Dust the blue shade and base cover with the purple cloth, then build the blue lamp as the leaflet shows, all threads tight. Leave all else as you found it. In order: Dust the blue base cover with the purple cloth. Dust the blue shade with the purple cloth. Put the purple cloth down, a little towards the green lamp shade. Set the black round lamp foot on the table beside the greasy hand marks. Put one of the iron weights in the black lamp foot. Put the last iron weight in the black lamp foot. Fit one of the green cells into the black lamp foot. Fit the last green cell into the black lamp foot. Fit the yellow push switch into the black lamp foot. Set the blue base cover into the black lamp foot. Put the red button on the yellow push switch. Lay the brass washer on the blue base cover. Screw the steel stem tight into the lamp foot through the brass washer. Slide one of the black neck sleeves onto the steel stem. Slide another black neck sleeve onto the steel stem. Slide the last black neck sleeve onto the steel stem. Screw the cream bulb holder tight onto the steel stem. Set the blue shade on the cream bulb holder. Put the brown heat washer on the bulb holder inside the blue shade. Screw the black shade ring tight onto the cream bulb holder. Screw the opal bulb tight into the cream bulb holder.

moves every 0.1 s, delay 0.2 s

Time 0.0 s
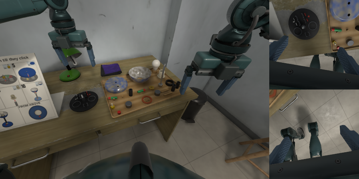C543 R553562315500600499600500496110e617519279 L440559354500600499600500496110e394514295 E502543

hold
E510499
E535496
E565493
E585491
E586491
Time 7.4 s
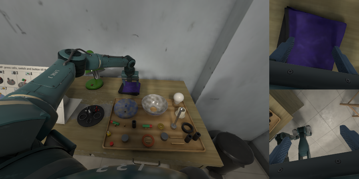C540 R619557268500600500584500446110e627529199 L492622407503597524599500489085e442544341 E528540

hold
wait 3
L500501500
L500503501
L500504501
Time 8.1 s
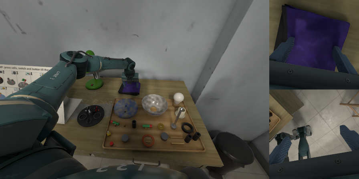C540 R619557268500600500584500446110e627529199 L492625407503597524599500489085e442545341 E528540

L500504501500500500490
L500503501
L500503500
L500503500
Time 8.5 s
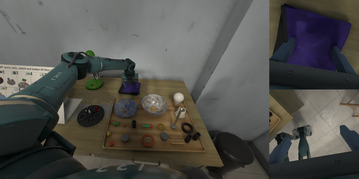C540 R619557268500600500584500446110e627529199 L492626407503597524599500489076e443546341 E528540

L500503500500500500490
L500503500500500500490
L500503500
L500503500
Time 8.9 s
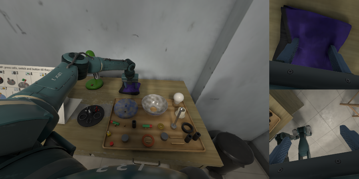C540 R619557268500600500584500446110e627529199 L492627407503597524599500489065e443547342 E528540

L500504500499500500492
hold
L500504500
hold
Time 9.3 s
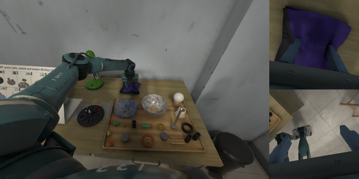C540 R619557268500600500584500446110e627529199 L492627408503597524599500489058e444547342 E528540

L500504500500500500491
hold
L499505500
hold
L500504500500500500491
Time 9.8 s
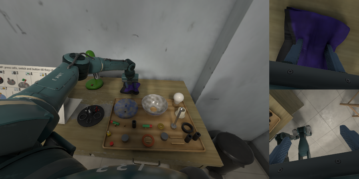C540 R619557268500600500584500446110e627529199 L492627408503597524599500489049e444547342 E528540

L500505500
hold
hold
L499505499499500501492
hold
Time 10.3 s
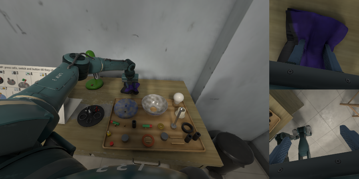C540 R619557268500600500584500446110e627529199 L492627408503597525599499489040e444547342 E528540

hold
hold
L500505499500501500490
L500505499500501500490
